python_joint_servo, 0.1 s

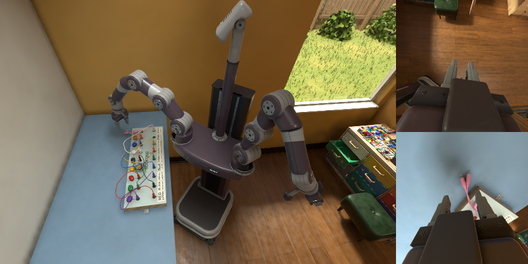R joints 86 40 15 84 -1 39 11, 93 -653 106, -1 -3 -100, -100 10 1, 60. L joints 62 8 -9 142 114 -35 -67, 111 528 282, -30 55 -78, 87 50 1, 25. Torso joints 665. Base. Camera 712 248 1043, -63 -32 -70, -50 87 5
right.servo_j([1.493, 0.698, 0.264, 1.459, -0.020, 0.689, 0.192])
right.gripper.move(0.060)
left.servo_j([1.077, 0.131, -0.150, 2.479, 1.989, -0.609, -1.162])
left.gripper.move(0.025)
torso.move(0.665)
base.move(0.000, 0.000, 0.000)

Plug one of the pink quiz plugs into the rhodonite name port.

right.servo_j([1.494, 0.760, 0.256, 1.406, -0.007, 0.722, 0.190])
left.servo_j([1.077, 0.133, -0.150, 2.479, 1.985, -0.608, -1.158])
